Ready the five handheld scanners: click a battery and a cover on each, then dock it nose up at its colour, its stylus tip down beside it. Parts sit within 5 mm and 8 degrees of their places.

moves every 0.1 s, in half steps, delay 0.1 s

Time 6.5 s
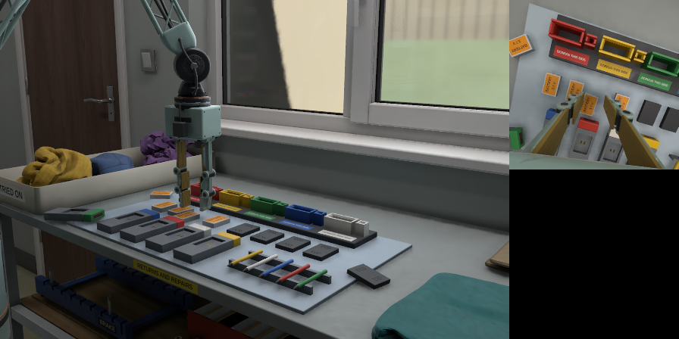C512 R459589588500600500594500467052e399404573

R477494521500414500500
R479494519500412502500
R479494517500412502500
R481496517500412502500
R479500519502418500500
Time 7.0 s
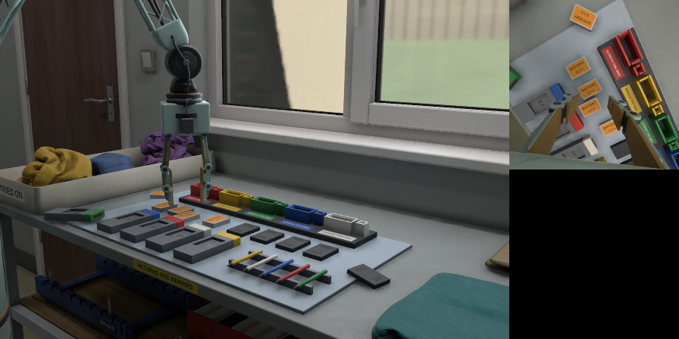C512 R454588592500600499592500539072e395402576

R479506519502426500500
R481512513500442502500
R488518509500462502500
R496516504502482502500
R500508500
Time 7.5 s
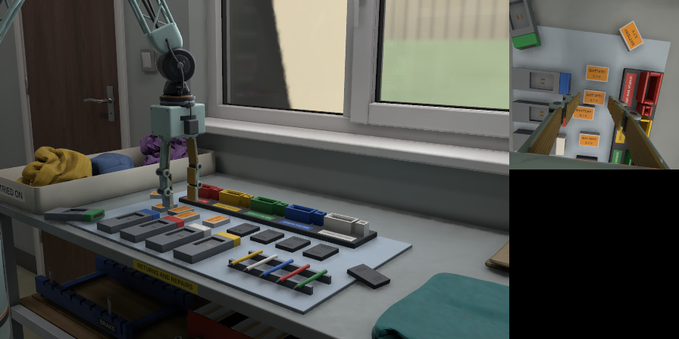C512 R450591595500600500565500576072e396403578

R500500500500500500500
R500500500
hold
hold
R500506500
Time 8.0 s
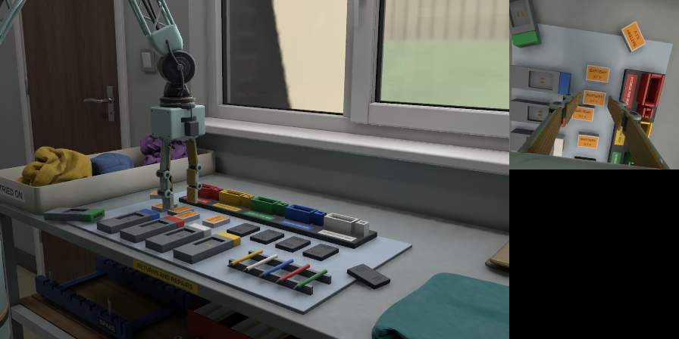C512 R450591595500600500565500576072e396403578

R500514502
R500518502
R498516500
hold
R500504500
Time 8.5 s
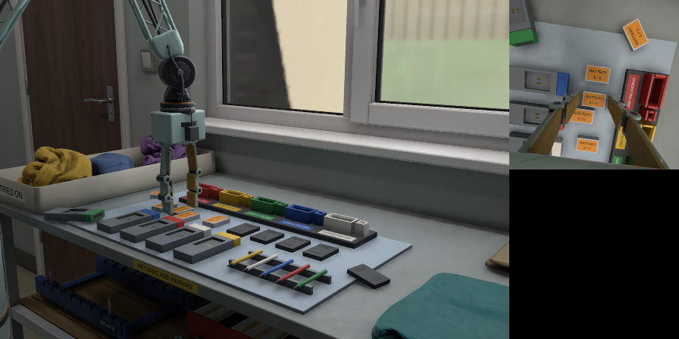C512 R450595595500600500565500576072e399405579

hold
R500500500500500500474
R500500500
hold
hold
hold
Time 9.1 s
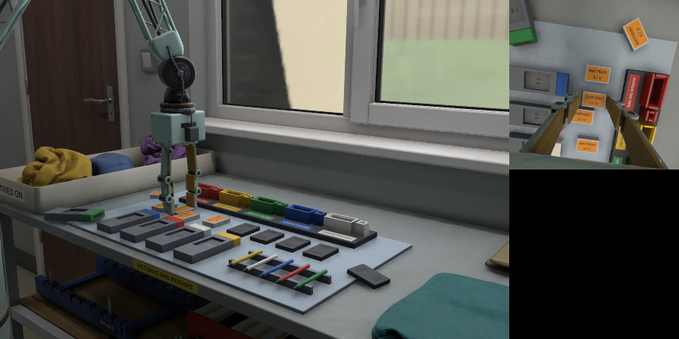C512 R450595596500600500565500576059e399405580

hold
hold
hold
R500480496
R501460486
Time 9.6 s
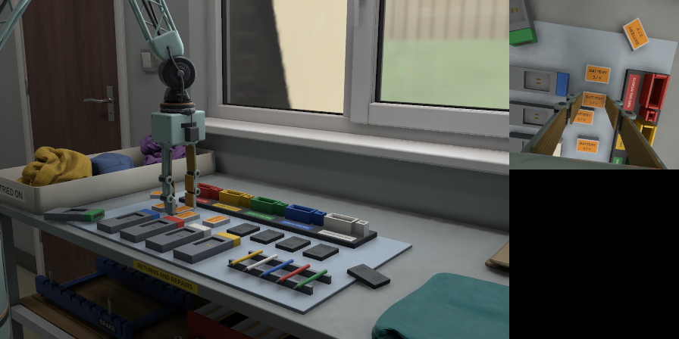C512 R450593595500600500565500576058e397404579

R504452460
R509462434
R512474411
R514484399
R515492393
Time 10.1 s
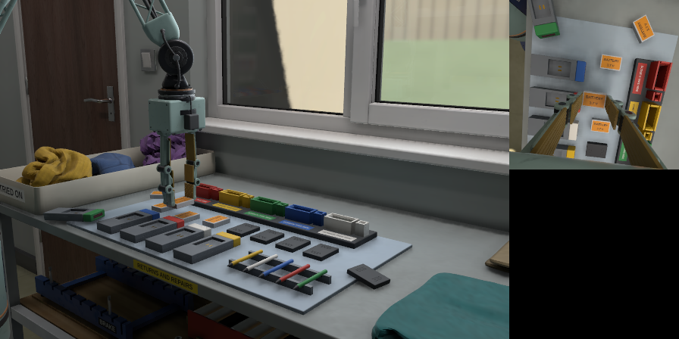C512 R453584577500600502565499576058e392399566

R513498393
R514502395
R514506397
R512508407
R511512423
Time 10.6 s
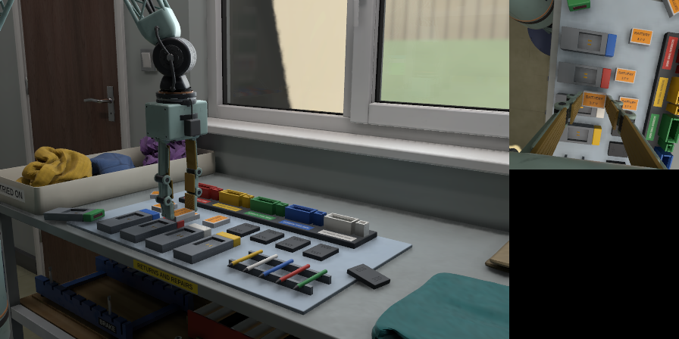C512 R456585548500600502565499576058e394400551

R506518452
R503520474
R502514492
R502506498
hold
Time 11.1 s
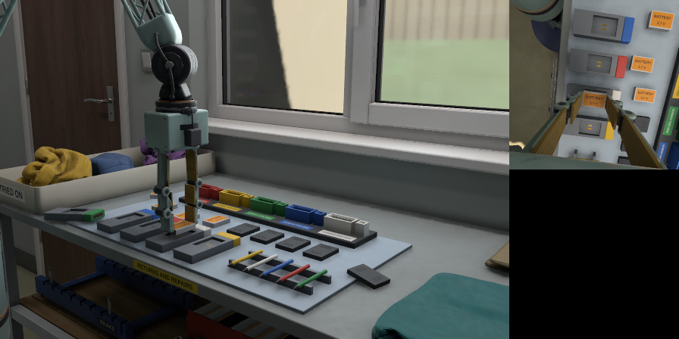C512 R457588543500600500565500576058e397402548

hold
R500504500
R498506500
R498508500
R500510500
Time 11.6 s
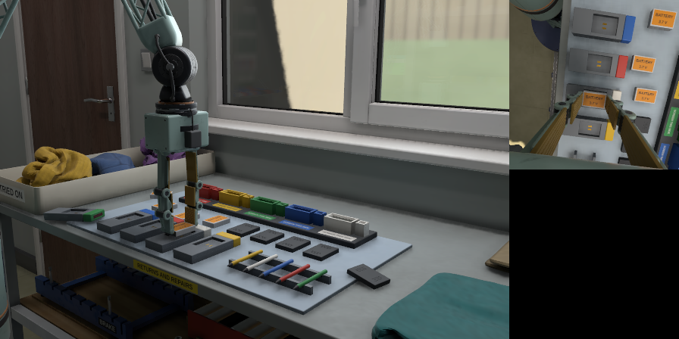C512 R457589543500600500565500576058e398403548

R502516500
R500522500
R500530500
R500534500
R500530500
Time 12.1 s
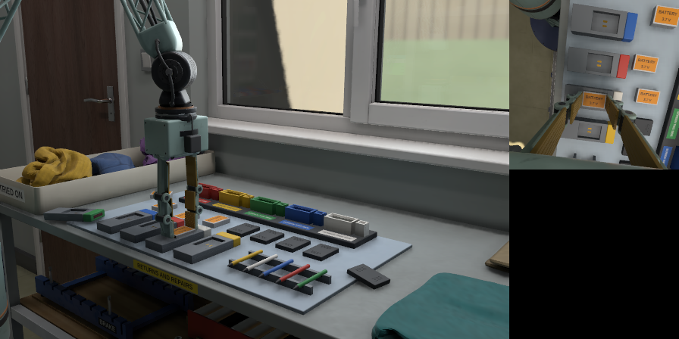C512 R457592543500600500565500576058e400404547

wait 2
R500516500
R500504500
R500496500500500500500
R500490500
hold
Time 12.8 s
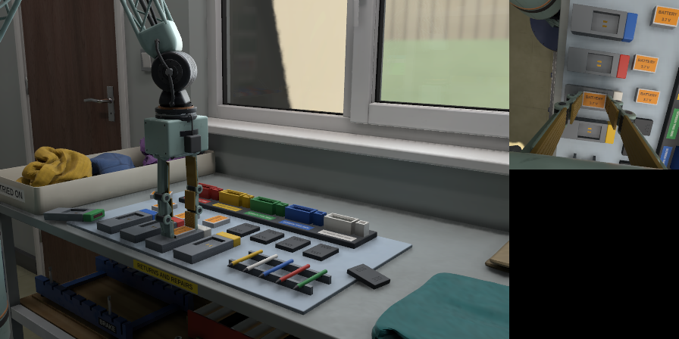C512 R457591543500600500565500576058e399403547

hold
hold
hold
R500504500
R500510500500500500511
hold
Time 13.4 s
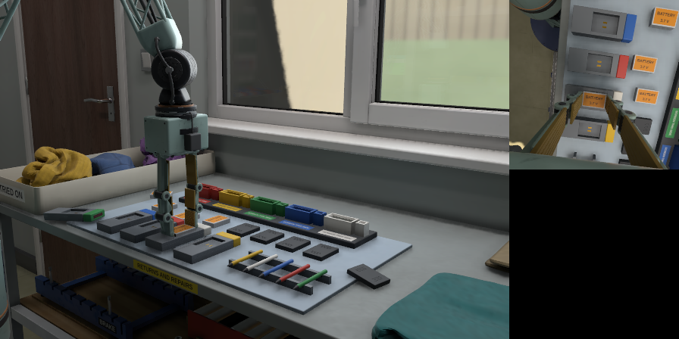C512 R457592543500600500565500576059e400404547

hold
hold
hold
hold
R506484498500502500500
R518468495500508500490
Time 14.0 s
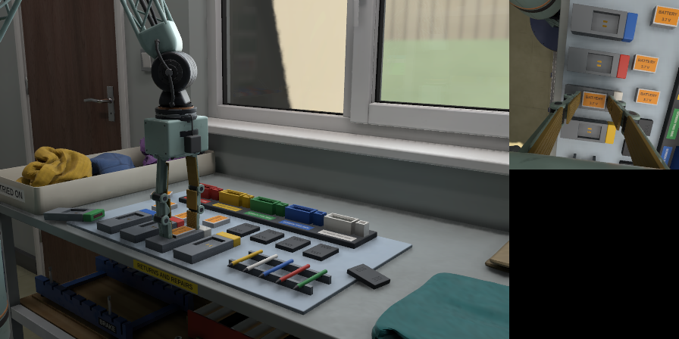C512 R457591543500600500565500576069e399403547

R550468488500520500500
R581484481500534500500
R609496473500552502500
R621498469500568500500
R625504469500578498500
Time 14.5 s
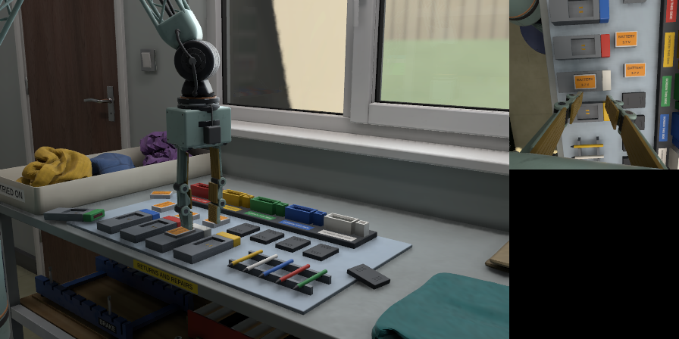C512 R479586537499600500589501546059e407409544

R621504469498584498500
R621506471498586496500
R621506471498586496500
R623506469498584494500
R627508469498578494500
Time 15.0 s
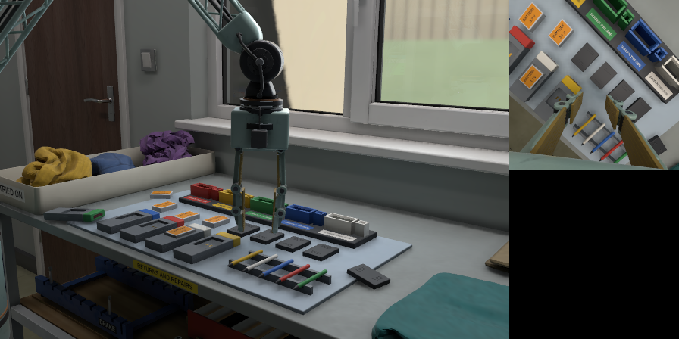C512 R508586530498600500597502478059e426423540

R617512471498564494500
R603516476498548494500
R573522483500532494500
R544526490500516494500
R520520493498506494500
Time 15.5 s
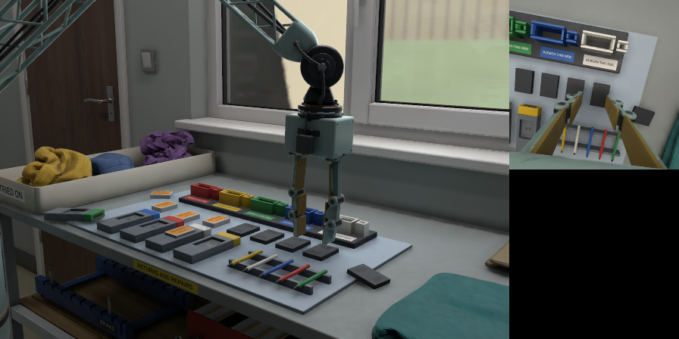C512 R534591524498600501576502435059e440439536

hold
hold
hold
hold
R500512500
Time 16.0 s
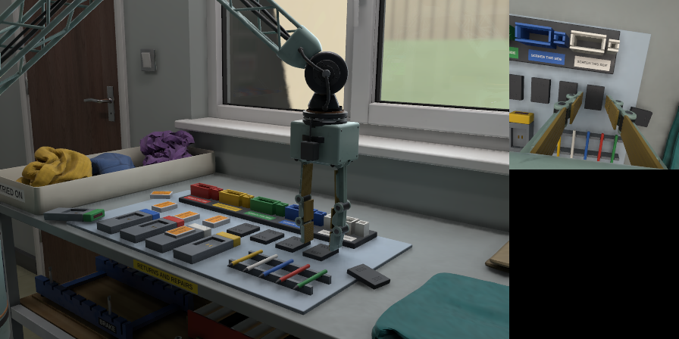C512 R535591523500600500576500435059e440439537

R502520500500498500500
R502524500
R500516500
hold
hold
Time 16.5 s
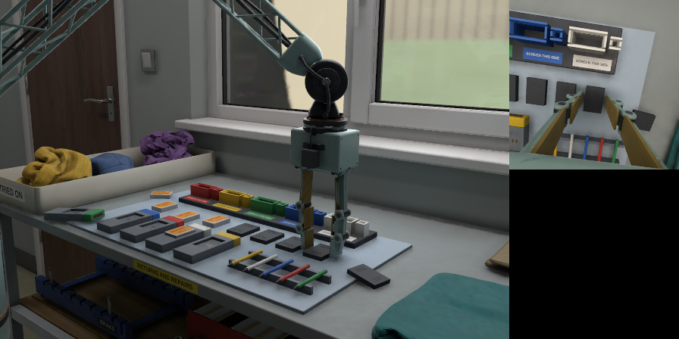C512 R535596523500600500576500436059e441441536

R500500500
R500502500500500500474
hold
hold
hold
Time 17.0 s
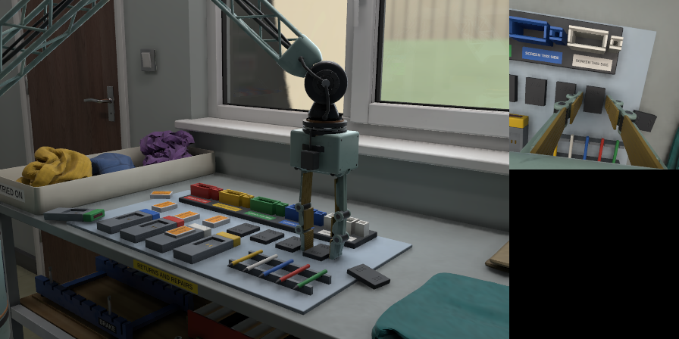C512 R535596523500600500576500435053e442441536

hold
hold
hold
hold
R492484502
R480470505
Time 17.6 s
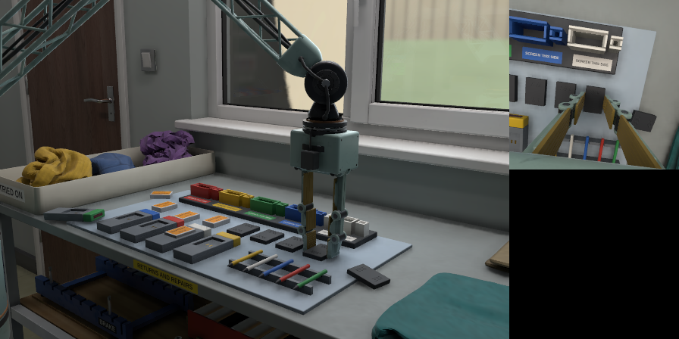C512 R535596523500600500576500436046e441440537

R452466512
R425476519
R405482524
R397482526
R393488527
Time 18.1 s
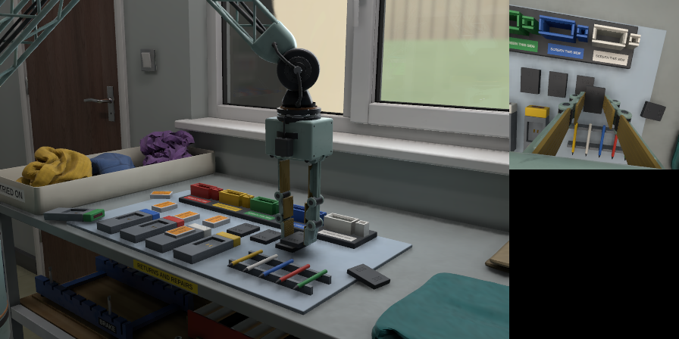C512 R518589528502600499576498435046e427424540

R393488527
R393490527
R393490527
R395490526
R395490526
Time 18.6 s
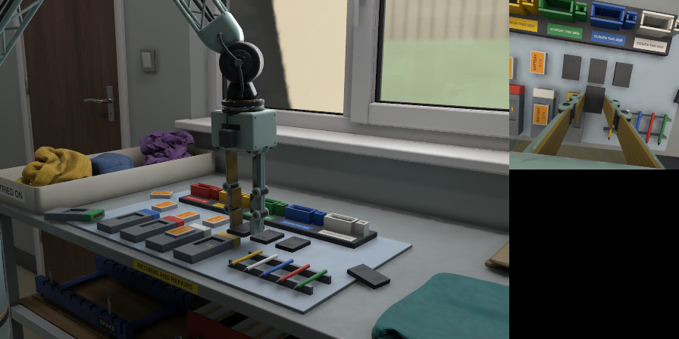C512 R489586535502600499576498435046e410410544

R395492526
R395496526
R405500524
R421504519
R448512512
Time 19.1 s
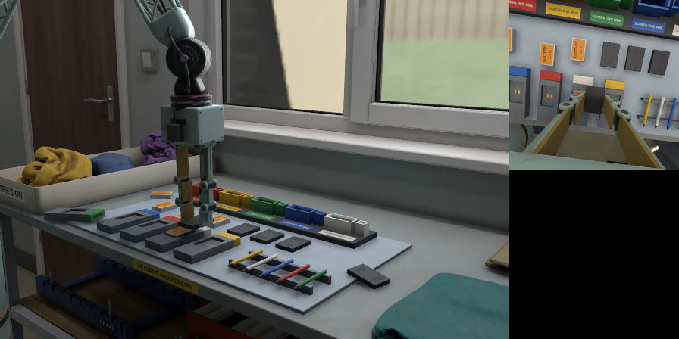C512 R461585542502600499576498435046e396401547

R472518507
R490516502
hold
hold
hold
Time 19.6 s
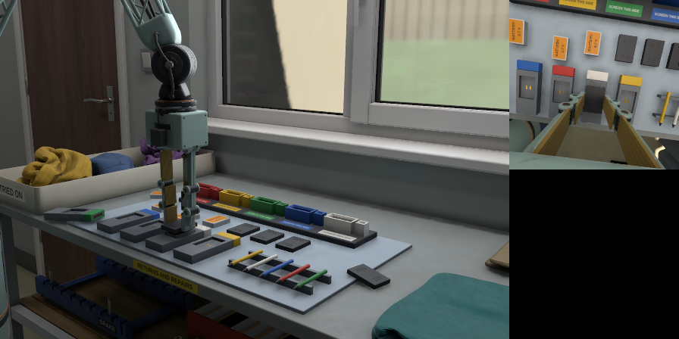C512 R457588543500600500576500436046e397402547

R502504500
R502510502
R502512502
R500512500
R500514500
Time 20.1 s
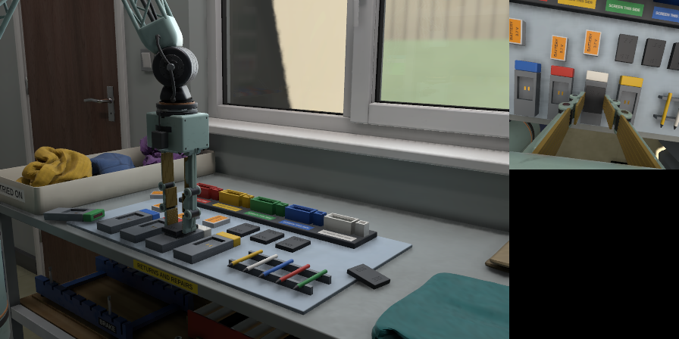C512 R457590543500600500576500435046e399403548

R500518500
R500522500
R500528500
R500530500
hold
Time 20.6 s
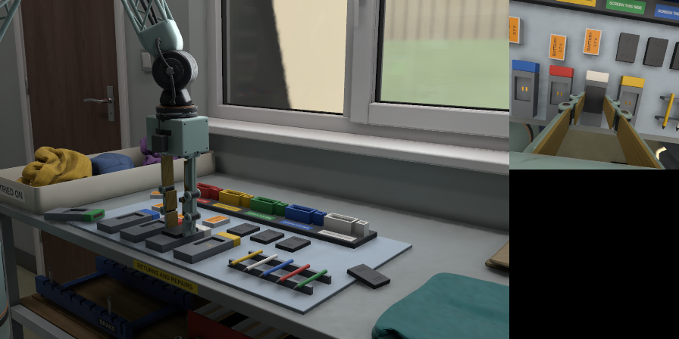C512 R457591543500600500576500436046e400404547

hold
R500516500
R500504500
R500496500
R500490500
hold
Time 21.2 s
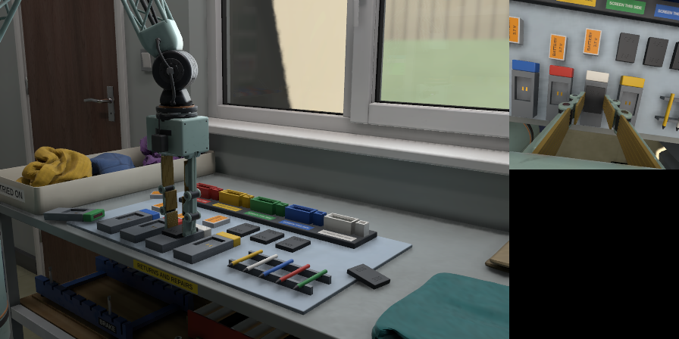C512 R457591543500600500576500436046e399403547

hold
hold
hold
R500504500
R500508500500500500511
R502508500
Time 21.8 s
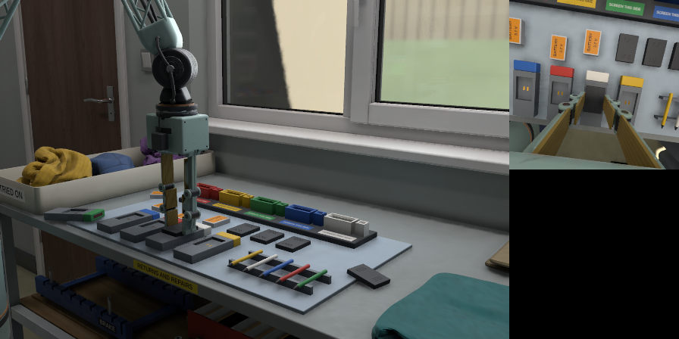C512 R457591543500600500576500436046e400404547

hold
hold
hold
hold
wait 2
R500480500
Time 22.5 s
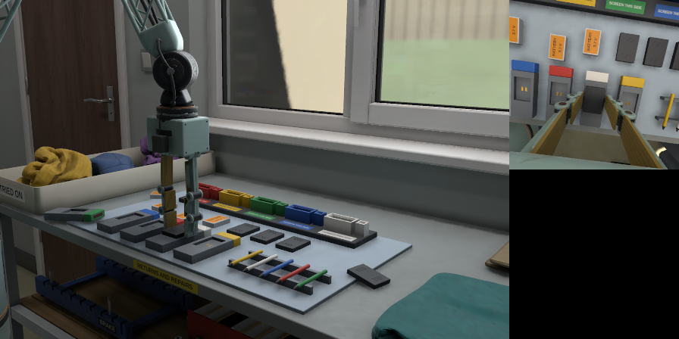C512 R458591543500600500576500436058e400404547

R500460502500500500494
R507458514
R517474529
R532490557
R543500578
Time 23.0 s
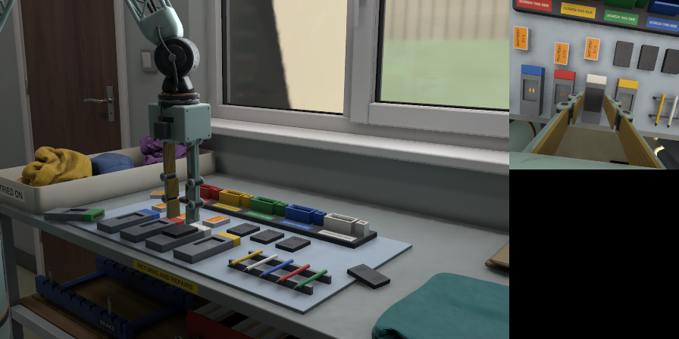C512 R460583547500600500576500435052e395401551

R552510590
R552514590
R548520582
R539524568
R526524545
